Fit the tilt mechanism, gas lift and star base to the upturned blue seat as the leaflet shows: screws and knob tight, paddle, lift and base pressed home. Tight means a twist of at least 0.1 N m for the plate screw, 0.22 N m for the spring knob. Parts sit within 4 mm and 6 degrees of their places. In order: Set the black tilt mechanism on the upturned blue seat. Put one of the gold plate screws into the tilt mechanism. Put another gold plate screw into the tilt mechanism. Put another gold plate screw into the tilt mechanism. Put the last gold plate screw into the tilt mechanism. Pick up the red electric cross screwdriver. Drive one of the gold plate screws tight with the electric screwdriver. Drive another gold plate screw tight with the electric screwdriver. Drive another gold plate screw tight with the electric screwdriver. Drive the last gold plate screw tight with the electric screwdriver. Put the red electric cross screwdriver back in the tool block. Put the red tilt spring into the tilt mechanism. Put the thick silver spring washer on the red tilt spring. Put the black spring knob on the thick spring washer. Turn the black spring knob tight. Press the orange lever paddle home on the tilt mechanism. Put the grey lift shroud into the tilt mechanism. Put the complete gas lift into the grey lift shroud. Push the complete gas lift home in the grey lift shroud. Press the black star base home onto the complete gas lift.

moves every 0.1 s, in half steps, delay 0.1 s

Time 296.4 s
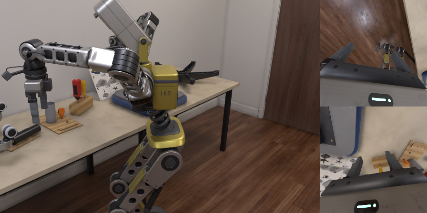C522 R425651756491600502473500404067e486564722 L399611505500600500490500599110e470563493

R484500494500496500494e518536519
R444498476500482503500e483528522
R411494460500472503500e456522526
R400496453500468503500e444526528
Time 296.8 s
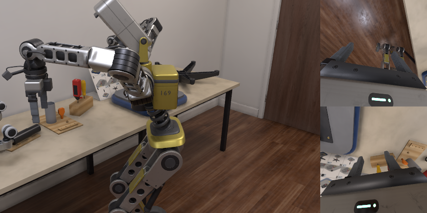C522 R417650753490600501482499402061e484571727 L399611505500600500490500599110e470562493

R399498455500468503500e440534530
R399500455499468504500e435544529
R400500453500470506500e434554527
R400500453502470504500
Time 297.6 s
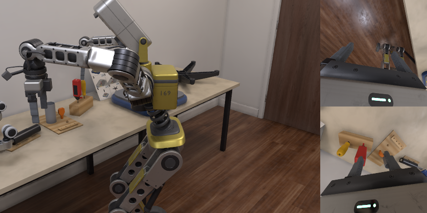C522 R380650735486599496523499403061e459594736 L398611505500600500490500599110e470562493

R478500489502492501500
R480502493502492501500e475590502
R481502497502492501500e460634489
R481502494e439656466
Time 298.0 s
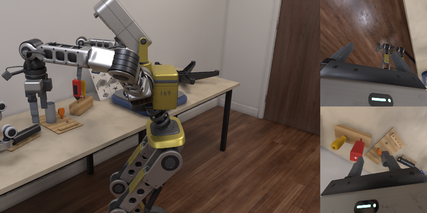C522 R375650733486599496529500404061e453614736 L399611505500600500490500599110e470562493

R481502489497496500500e442606463
R481502486498496499500e463538479
R469506484502490501500e469510487
R446522474500478503500e453514478
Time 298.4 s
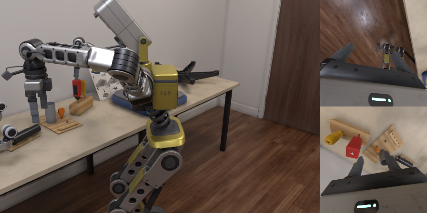C522 R371651731486599494532499405061e443628730 L399611505500600500490500599110e470562493

R433540468499470504500e444520470
R436556471499468504500
R446570474499468504500
R456586478499468504500
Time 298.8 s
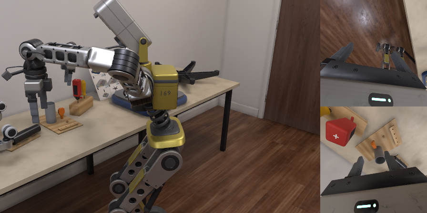C522 R358661724485598490553499415061e432633723 L399611505500600500490500599110e470562493

R463596481499470504500
R468596485497472503500
R474582488499476502500
R482558490500482503500
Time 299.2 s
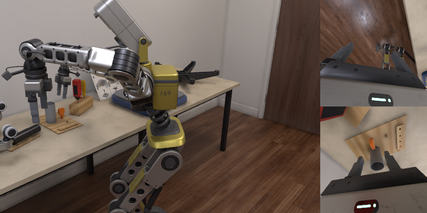C522 R350681720486598485570499429061e427638717 L399611505500600500490500599110e470562493

R490532494500490503500
hold
hold
R500500500500500500500
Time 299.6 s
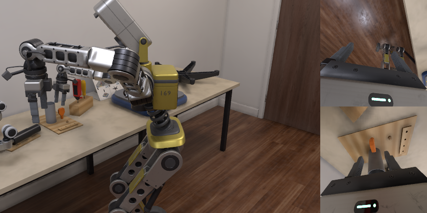C522 R348687719486598484575500434061e426640716 L399611505500600500490500599110e470562493

hold
hold
hold
R503518503
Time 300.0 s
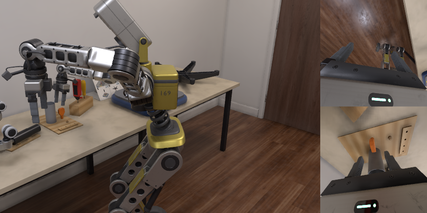C522 R348687719486598484575500434061e426640716 L399611505500600500490500599110e470562493

R505540504500498500500
R504556501
R503558500
R502548501
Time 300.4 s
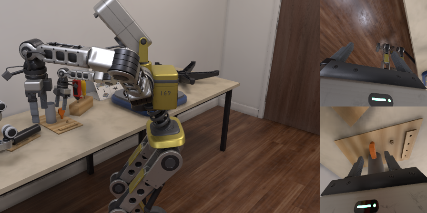C522 R349698719486598484575500434061e427643714 L399611505500600500490500599110e470562493

R500530500
R500514500
hold
hold
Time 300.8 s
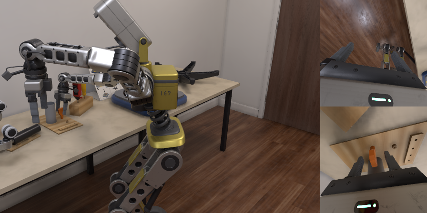C522 R349702719486598484575500434061e427644713 L399611505500600500490500599110e470562493

R500498500500500500460
R500498500500500500460
R500500500500500500460
R500500500500500500480
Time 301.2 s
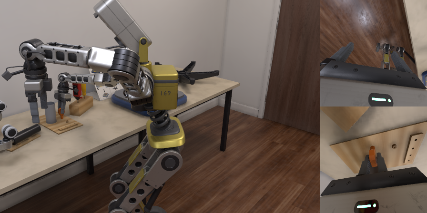C522 R349702719486598484576500434015e427644713 L399611505500600500490500599110e470562493

hold
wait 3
R500492500
R500482500
R503464500
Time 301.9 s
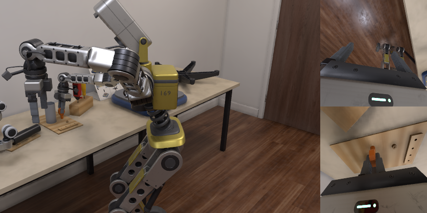C522 R349701719486598484576500435013e427643714 L399611505500600500490500599110e470562493

R507450498
R523444488
R540444479
R555444473
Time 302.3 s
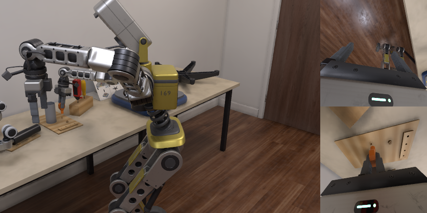C522 R352690718486598484575500434013e433641720 L399611505500600500490500599110e470562493

R560448470
R548462475
R530478484
R515490492
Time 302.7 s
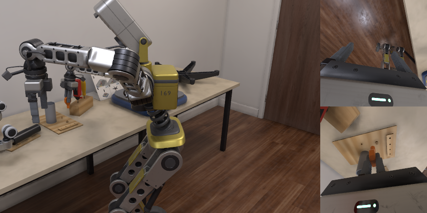C522 R363680712486598484575500434013e442638726 L399611505500600500490500599110e470562493

hold
hold
hold
hold
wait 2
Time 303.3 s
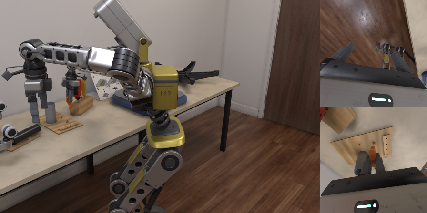C522 R364680712486598484576500434013e443638726 L399611505500600500490500599110e470562493

R500502500
hold
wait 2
B500500505
B500500518
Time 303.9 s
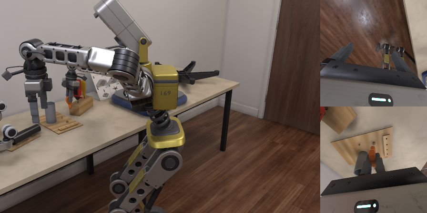C522 R364680712486598484576500435013e442638726 L399611505500600500490500599110e470562493

R498498499 L501500498 B500500535
B499500550
R500500497 B499500558
R500500497 L503500500 B499500560
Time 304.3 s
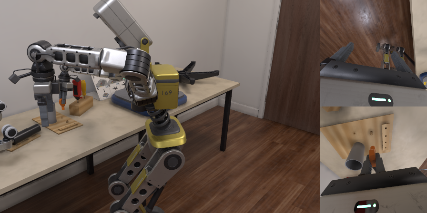C522 R353680696488598482583500444013e427638719 L412611495500600500478500598110e487563492

R498500499 B499500555
B499500544
B500500527
R500500503 L497500500 B498500512
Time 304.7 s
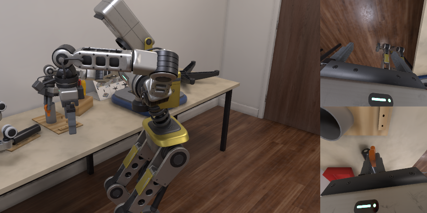C522 R342680675491598481590500457013e413638710 L431611485500600500463500593110e503563493

L496500502 B490500512
B476499526
L506498500 B462498544
R503496500 B452498557
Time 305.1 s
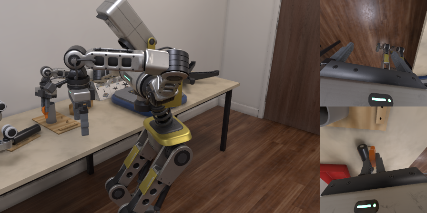C522 R344680669493598480593500463013e414638708 L445611485500600500458500591110e520563499

R501498498 B447498564
L503500500 B446497565
B449497560
B457497551
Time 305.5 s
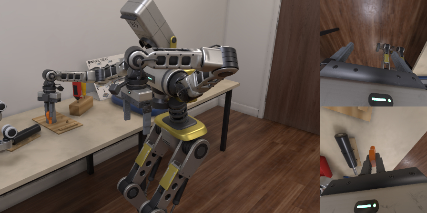C522 R356680650496598479598500482013e417638702 L491611489500600500441500581110e562563518

L497500500 B470498537
B484499520
R497502500 L493502499 B494500502
R499502502 B492501484
